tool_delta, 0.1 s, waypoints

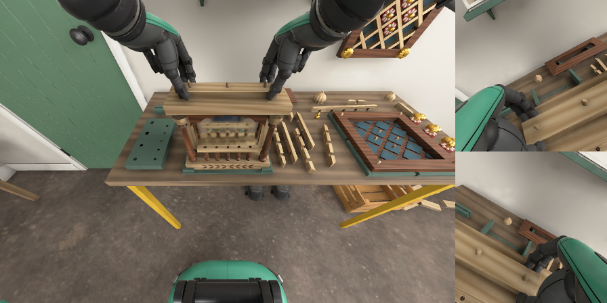R 87 163 304, -19 98 3, -2 -3 100, 32, tips 16 24 124, 24 71 125, 6 71 125, -10 43 56, -22 42 51. L -86 163 303, 22 98 3, 2 3 -100, 32, tips 15 -24 124, 24 -71 125, 6 -71 125, -10 -43 56, -22 -42 51. Base. Head 0 38. Camera 421, 0 78 62, 100 0 0

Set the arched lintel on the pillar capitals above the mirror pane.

R499500504500500500485t502526492i498488497m500488496r500500500l501499501 L499501504500500502485t503475492i499513497m500513496r500500500l501501501 B500500500 E501500
